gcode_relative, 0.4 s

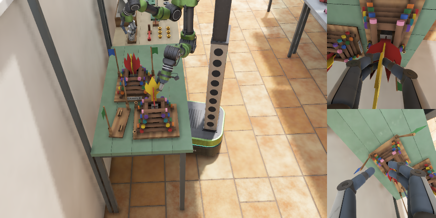R 493 187 1213, 0 0 -100, -97 26 0, 30, tips 0 -24 146, 12 23 146, -12 23 147. L 189 598 1110, 39 -2 -92, -20 97 -11, 0, tips 0 8 144, 12 -8 146, -12 -8 146. Base. Camera -176 1817 2203, 19 -68 -71, -97 -23 -4

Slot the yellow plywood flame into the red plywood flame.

T1 G91 G1 X0.0 Y0.0 Z0.0 A0.0 B0.0 C0.0 S30.1
T2 G91 G1 X-1.5 Y-0.5 Z-7.2
